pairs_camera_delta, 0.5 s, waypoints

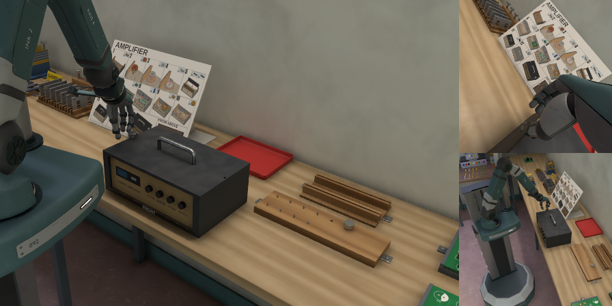R -297 -61 1295, -4 88 48, 22 -46 86, 29, tips 15 24 124, 21 68 125, 4 68 125. Base. Camera 722, 5 -88 -48

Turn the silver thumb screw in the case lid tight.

position x=+39 y=+1 z=+2 rotation rx=-0.2 ry=+3.8 rz=+2.5 grip=-1 thumb thumb_x=+0 thumb_y=+1 thumb_z=+0 index index_x=+0 index_y=+0 index_z=+0 middle middle_x=+0 middle_y=+0 middle_z=+0 | base forward=+0 left=+0 turn_left=+0.0
